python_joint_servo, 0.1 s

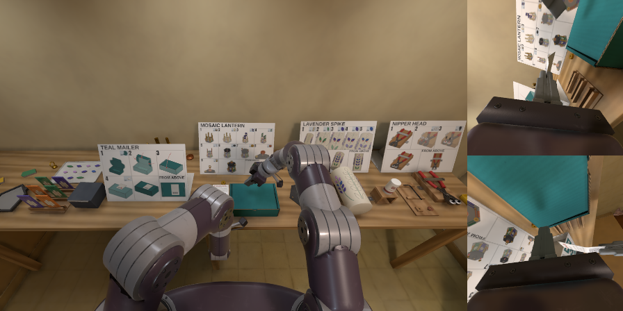R joints -1 58 10 73 -129 -40 69, 587 -69 139, 15 51 -85, -95 31 1, 0. L joints -35 34 68 84 36 -85 92, 484 52 163, 99 3 -17, -17 2 -99, 0. Torso joints 784. Base. Camera 26 -3 864, 72 0 -70, 0 -100 0
right.servo_j([-0.019, 1.009, 0.175, 1.281, -2.251, -0.701, 1.198])
right.gripper.move(0.000)
left.servo_j([-0.611, 0.586, 1.187, 1.458, 0.633, -1.475, 1.605])
left.gripper.move(0.000)
torso.move(0.784)
base.move(0.000, 0.000, 0.000)

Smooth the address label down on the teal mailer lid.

right.servo_j([-0.023, 1.005, 0.176, 1.285, -2.250, -0.697, 1.200])
left.servo_j([-0.607, 0.583, 1.190, 1.461, 0.629, -1.479, 1.608])
base.move(0.005, -0.047, -0.001)
